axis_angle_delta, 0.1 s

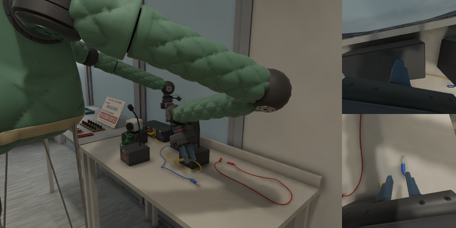R 622 -83 91, -1 -48 -87, -100 0 1, 31. L 901 403 117, -1 0 -100, -40 -92 0, 0. Base. Camera -88 -784 539, 63 74 -24, 76 -65 0

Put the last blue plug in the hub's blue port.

right position: -1.0 -2.9 -1.9; rotation: -0.08 -0.16 -0.98 7.0
left position: 0.0 0.0 0.0
base: 0.0 0.0 0.0
